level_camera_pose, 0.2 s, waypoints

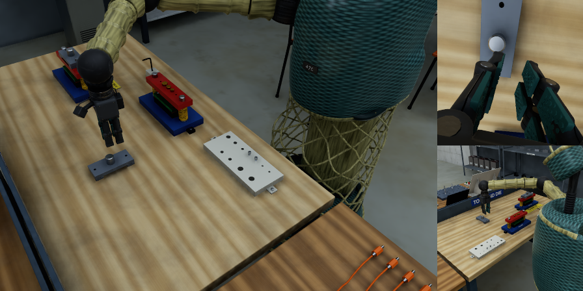R -305 717 839, 0 100 1, -47 0 88, 26. Base. Camera 1632, 1 67 74, 100 -1 0
R424679460500600501453500588026 B500500500

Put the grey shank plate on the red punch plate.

R421681453500600500444500583026
